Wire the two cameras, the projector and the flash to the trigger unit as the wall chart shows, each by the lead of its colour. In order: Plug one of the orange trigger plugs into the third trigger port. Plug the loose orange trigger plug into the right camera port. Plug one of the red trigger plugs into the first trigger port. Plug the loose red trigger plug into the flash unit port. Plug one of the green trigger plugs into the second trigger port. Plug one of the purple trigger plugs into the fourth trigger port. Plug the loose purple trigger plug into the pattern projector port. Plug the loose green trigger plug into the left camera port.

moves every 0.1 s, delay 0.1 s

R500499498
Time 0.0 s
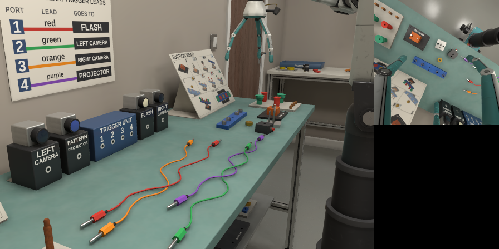C516 R561528573500600500454500411175t500404700i583548700m417548700e650473586

B499502499
B496509495
B492519491
B487528487
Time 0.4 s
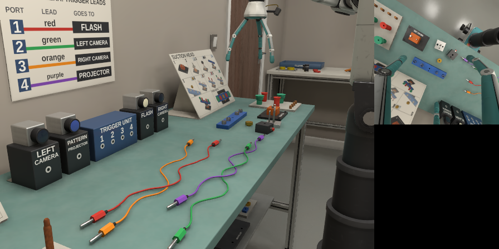C516 R563529571500600499453499412175t500404700i583548700m417548700e651473581

B484536482
R499496494 B481544478
B478550475
B476554473
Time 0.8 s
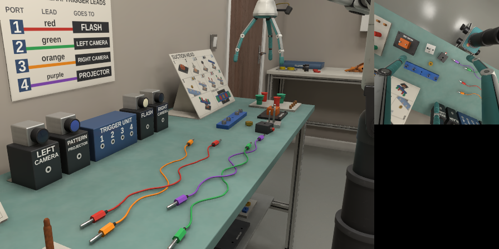C516 R568528555500600500448500415175t500404700i583548700m417548700e655473566

B474558471
B473561470
B473562469
B473562469
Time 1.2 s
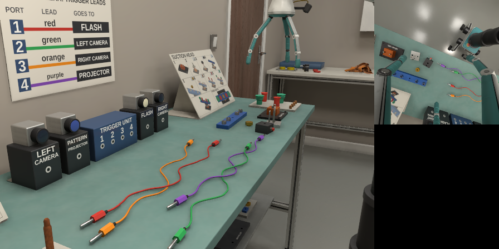C516 R577528527500600500440500420175t500404700i583548700m417548700e665473525

B474560470
B475557472
B477552474
R501500500 B479547476
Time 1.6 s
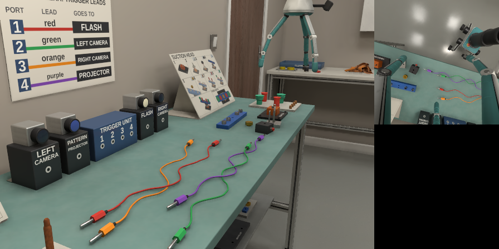C516 R581528502500600500433500426175t500404700i583548700m417548700e671473493

B482540480
B486532484
B490524488
B493515492
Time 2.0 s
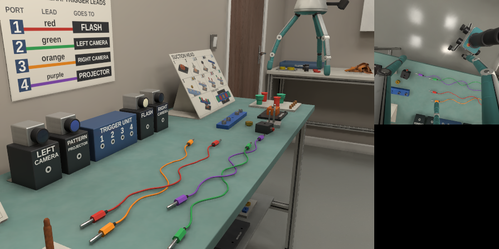C516 R583528488500600500430500429175t500404700i583548700m417548700e672473476

hold
hold
hold
hold
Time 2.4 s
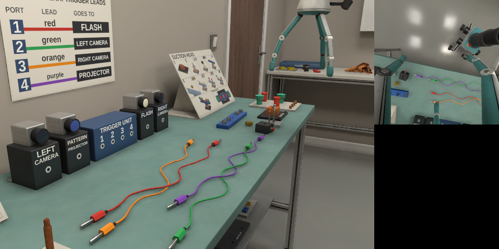C516 R584528486500600500429500430175t500404700i583548700m417548700e673473471

hold
hold
hold
hold
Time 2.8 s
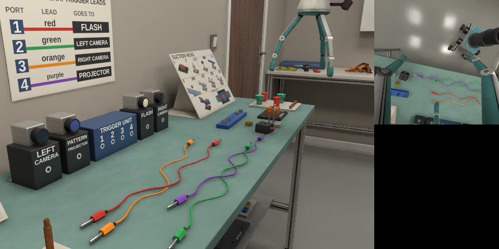C516 R584528486500600500429500430175t500404700i583548700m417548700e672473472

hold
hold
R496500495501497499500t500503500i498499500m502499500
R492503492503493498500t500508500i493496500m507496500
R485506486505488496500t500512500i490494500m510494500
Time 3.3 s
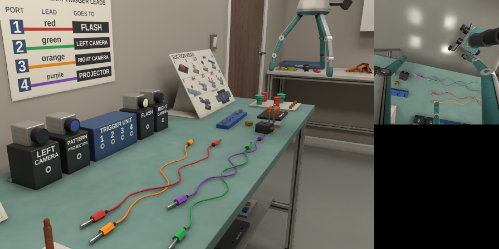C516 R583528486500600500430501428175t500406700i582547700m418547700e671473472

R480509483506483495500t500511500i490495500m510495500
R476510480508480494500t500511500i491495500m509495500
R474511478508479494500t500511500i491495500m509495500
R473511476509478495500t500511500i491494500m509494500
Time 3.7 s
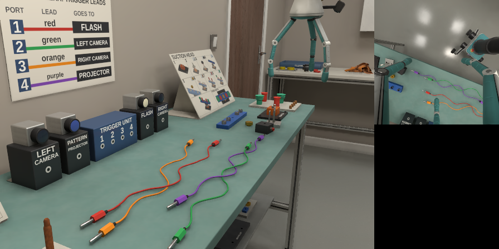C516 R577531481505599508446510417144t500422700i568539700m432539700e661475477

R474512476510478495500t500511500i491494500m509494500
R474512477510477496500t500511500i491494500m509494500
R475512478510478497500t500511500i490495500m510495500
R478508482508482498500t500511500i490495500m510495500e474527506
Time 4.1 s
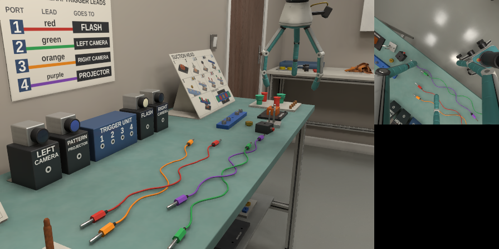C516 R568536474507597521470523407115t500438700i556532700m444532700e649478481

R485505487505488499500t500511500i490495500m510495500e476547500
R492503493503494499500t500511500i490494500m510494500e488547498
R498502497t500512500i490494500m510494500e495531496
Rt500512500i490494500m510494500e503512498
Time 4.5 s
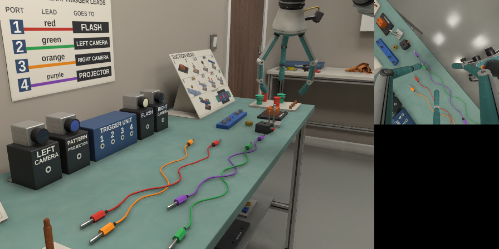C516 R563538471505596528483528406085t500453700i543525700m457525700e642491482

Rt500512500i490494500m510494500
R500499498500500500500t500512500i489494500m511494500
Rt500513500i489494500m511494500
Rt500506500i490494500m510494500
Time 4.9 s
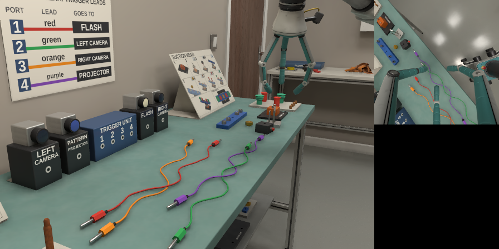C516 R563538471505596528484529406057t500467700i531518700m469518700e642492482

Rt500504500i495497500m505497500
Rt500504499i497498499m503498499
Rt500501500i499499500m501499500
hold
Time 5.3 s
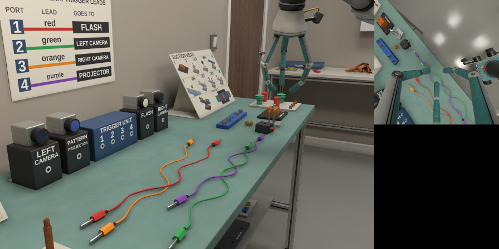C516 R563538471505596528484529406037t500476700i522513700m478513700e642492482

Rt500499500
hold
R499499498
R499499498500499500500
hold
R499499498
hold
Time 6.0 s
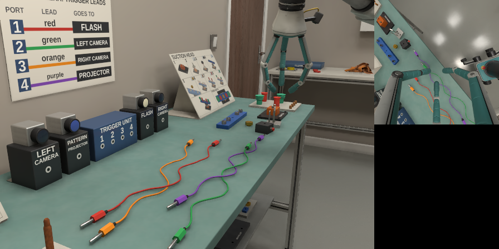C516 R563538471505596528484529405036t500476699i521512700m479512700e641492482

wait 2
R493501494e496496501
R484504489e485494503
R469509481e470487507
R458513475501499500500e457482508
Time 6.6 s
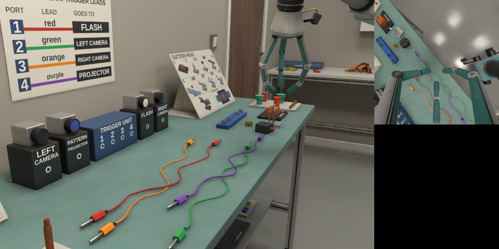C516 R560539469505596528484529405036t500476699i521512700m479512700e636491483

R453515471502495500500e450475507
R453516469504490500500e448473504
R461514473506485500500e458474502
R469511477508481500500e466478500
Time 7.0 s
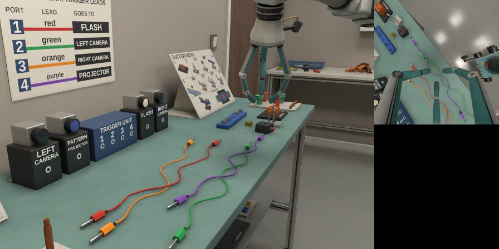C516 R544545460504595531491532406036t500476699i521512700m479512700e617482485

R477508482508479501500e476483498
R480507484508478501500e481485498
R481507485508478502500e485490498
R481508485509478502500
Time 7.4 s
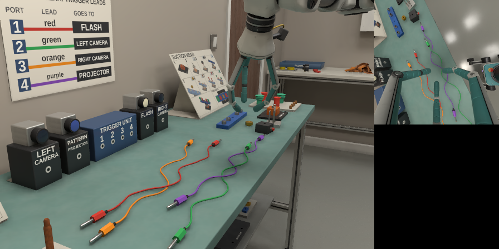C516 R535548455495591540514541410036t500476699i521512700m479512700e608477484

R481508485509478503500
R482508484508478503500e494520498
R482507485507478503500e502551495
R483507486507479504500e510574491
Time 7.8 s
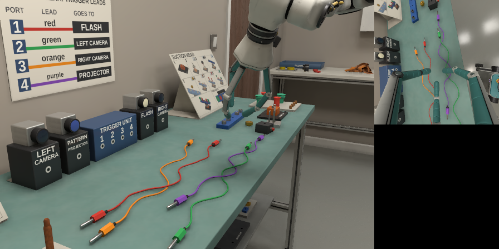C516 R529550451483587546532549419036t500476699i521512700m479512700e604478483

R484507488507480504500e514581486
R484507488508480505500e516567485
R483507488508479506500e517545488
R482508488508479507500e519525494
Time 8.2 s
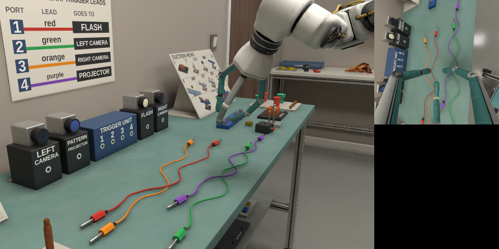C516 R521553447466582546550557435036t500476699i521512700m479512700e607506478

R482509488507478507500
R482509488506478507500
R482508488506478507500
R482508488505478508500
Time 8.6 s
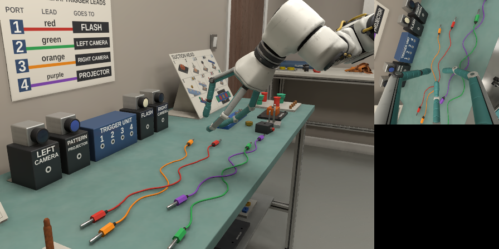C516 R514556443449575541559566454036t500476699i521512700m479512700e613509478

R482508488505478508500
R482508488504478508500
R481508488503478509500
R481508489503478509500
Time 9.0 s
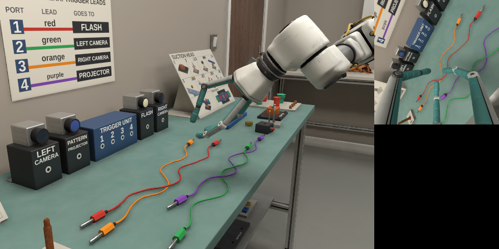C516 R507558439435569532562572471036t500476699i521512700m479512700e619509478

R481508489502477509500
R481508489502477509500
R480508490501478509500
R480508490501478509500
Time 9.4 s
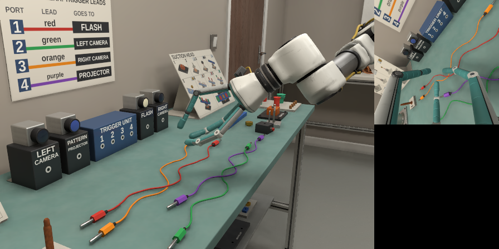C516 R500560434422561515560579489036t500476699i521512700m479512700e626508479

R480508491500478509500
R481508491499479509500
R483506492499481508500
R486505493499483507500
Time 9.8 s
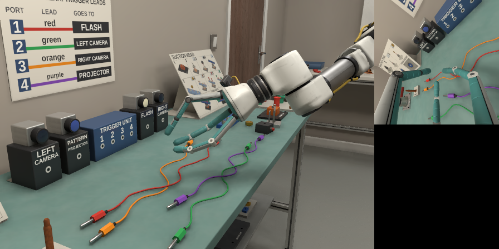C516 R492563430415553495553585504036t500476699i521512700m479512700e630509479

R489504494499487505500
R492503495499490504500
R495501496
R497500497
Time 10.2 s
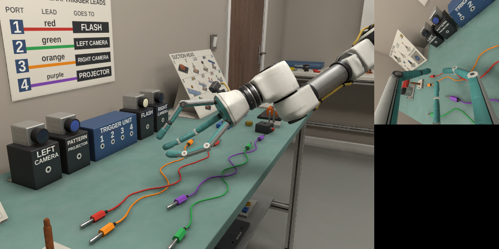C516 R488565427414546479545589511036t500476699i521512700m479512700e630510478

hold
hold
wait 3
R499498498
R499498497
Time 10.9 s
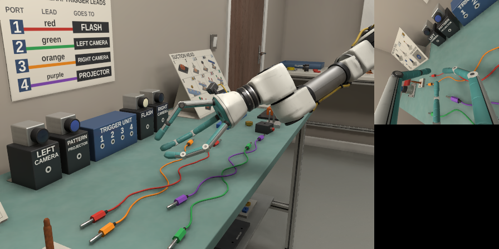C516 R487565427414546478544589512036t500476699i521512700m479512700e630510478

hold
hold
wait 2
R497497496500498501500
R490493492500496503500
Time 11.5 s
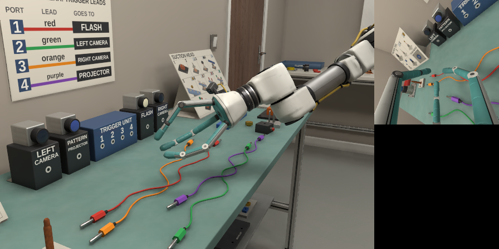C516 R487564426414546477544589512036t500476699i521512700m479512700e629510478

R480488486500492506500e484500501
R471485477500487508500e474501501
R466483469500482508500e465500500
R465485461501477507500e458501498
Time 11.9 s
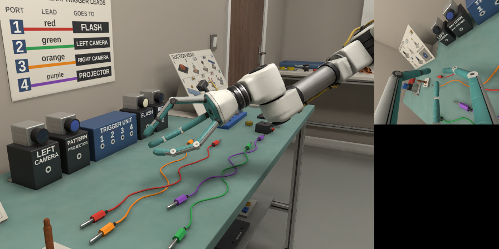C516 R480560421414540469536592516036t500476699i521512700m479512700e624510478

R466489456503474504500e451500496
R471498455505471500500e446499493
R477510459508470495500e444496491
R484520466510472490500e444494488
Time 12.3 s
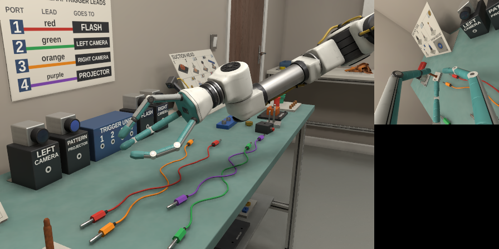C516 R470558405425538445526592529036t500476699i521512700m479512700e608510477

R490526475513475486500e446492486
R494529485515479484500e450491485
R497529495515483483500e455490485
R499525502514488484500e462490487
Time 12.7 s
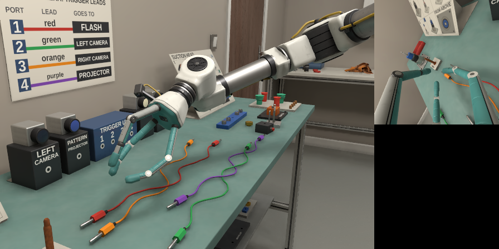C516 R468568396450556434528583549036t500476699i521512700m479512700e589508472

R500519506512492486500e470491489
R501513505510495490500e480494492
R500506503506497494500e488496495
hold
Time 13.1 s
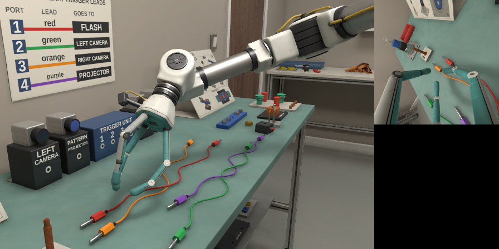C516 R469575398465570438534571562036t500476699i521512700m479512700e578505468

hold
hold
R498504494t500501500i498499500m502499500
R496510488
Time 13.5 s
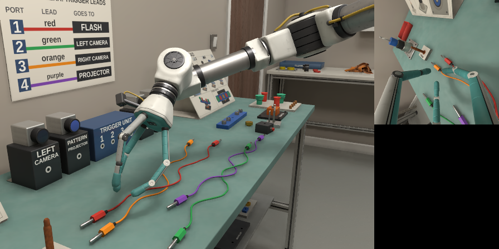C516 R469576399467572439534570563036t500476699i521512700m479512700e577504468

R492519480500501500500t500510498i487493496m513493496
R489525476t500502500i498499500m502499500
R489527476501501500500t500505499i493496498m507496498
R490525479t500498501i504502502m496502502
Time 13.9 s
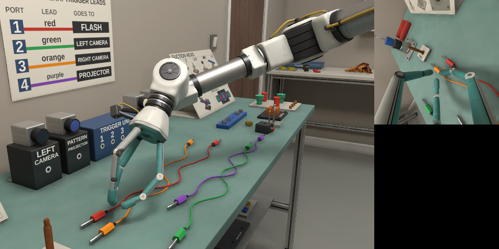C516 R466583393467572439535570563022t500481699i514508698m486508698e574508464

R493520485i503502501m497502501
R495515490
R497509494
hold
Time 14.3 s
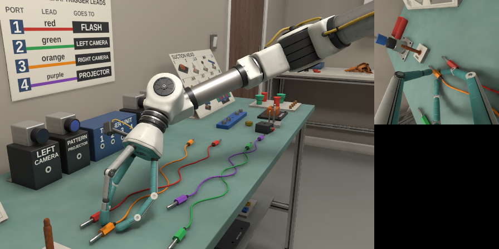C516 R464590388467572439535569563026t500481699i517509699m483509699e570513459

hold
hold
R500501498t500501501i500501501m501501501
R500502498t500504501i497499501m504499501
Rt500505500
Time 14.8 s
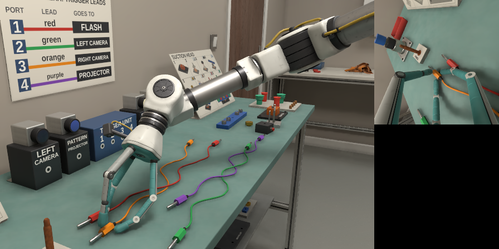C516 R464590388466572439535569563022t500482700i515508699m485507699e569513459

R500502499t500506499i496499500m505499500
R500502499i496500499m504500499
Rt500509497i488495496m512495496
Rt500515494i479490491m521490491
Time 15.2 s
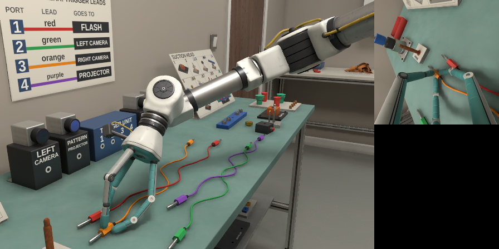C516 R463590388466572439535569563014t500488699i513505699m487505699e569513459

Rt500519492i473487488m527487488
Rm527488487
Rt500512495i477493490m524493490
R501497499500501500500t500514495i476491489m524491489
R501488499500502500500t500514494i475490488m525490488
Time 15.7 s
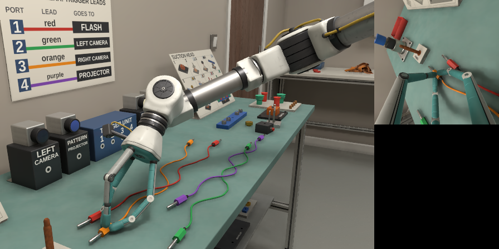C516 R463590388466572439535570563004t500494696i510501697m490501698e569513459

R502475502500506500500t500515494i474489488m527489487
R503460508500511500500m526488487
R505456519500516500500t500512495
R508461531500520500500
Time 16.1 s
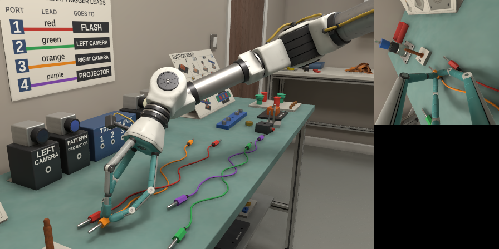C516 R463584389462572441538570561003t500497695i510502698m490502698e571509463

R509472541500522500500t500510496i476489488m525489488e528463528
R510484548500523500500e528468524
R510492551500523500500e529471521
R510496553500523500500e528474518
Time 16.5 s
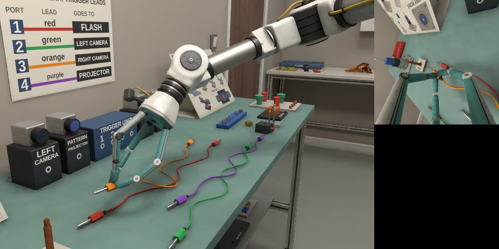C516 R465573405447572455554569548002t500497694i510502698m490502698e582493474

R509497553500523500500e524472515
R509498553500523500500e519469512
R509498552500523500500e514466509
R509498552500523500500e509462506
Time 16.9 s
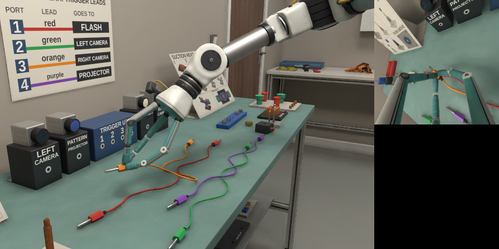C516 R468573425437572470564570531002t500497694i510502698m490502698e589482478

R509498552500523499500e510471505
R509498551500523499500e513483505
R508498552500523499500e518497506
R508497553500524500500
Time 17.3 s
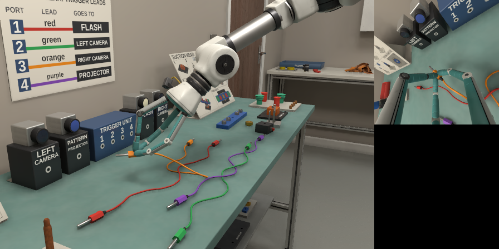C516 R470572442432572485570570515002t500497694i510502698m490502698e591475480

R507497553500524500500
R507498552501524500500
R506498552501524500500
R504500552501524500500e506510501
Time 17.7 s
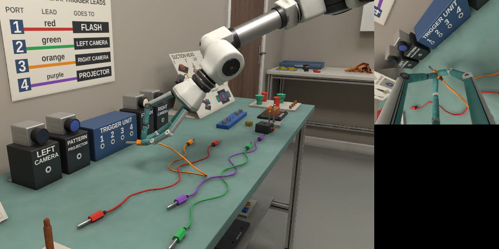C516 R472572464430571506571570493002t500497694i510502698m490502698e599479482

R499504551501524500500e499512499
R491511548501522500500e488514496
R484516540500519500500e477519492
R479519531501515500500e473518490
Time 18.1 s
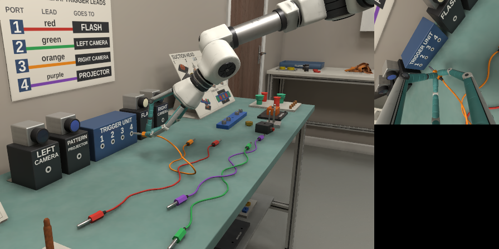C516 R472574483435571525567570475002t500497694i510502698m490502698e596483481

R479518520501510500500e475515490
R483515512501506500500
R488509506
R494504502500502500500
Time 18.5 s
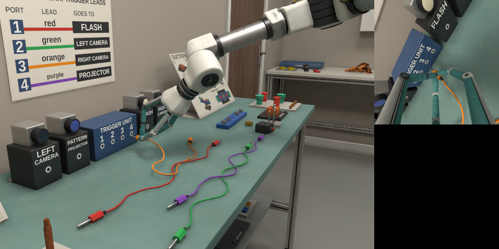C516 R466580490438572532564570468002t500497694i510502698m490502698e590487478

hold
R500499499
hold
hold
R499499499501500501500
